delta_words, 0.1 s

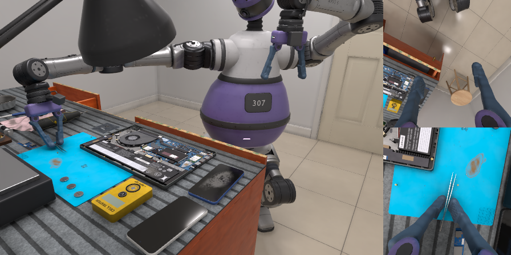R -401 348 724, 25 94 -23, -67 0 -74, 7. L 270 158 791, 0 100 0, 99 0 14, 100. Camera 1126, 0 38 92, 100 -1 0

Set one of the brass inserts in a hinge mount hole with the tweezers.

R right 0 open 3 L right 0
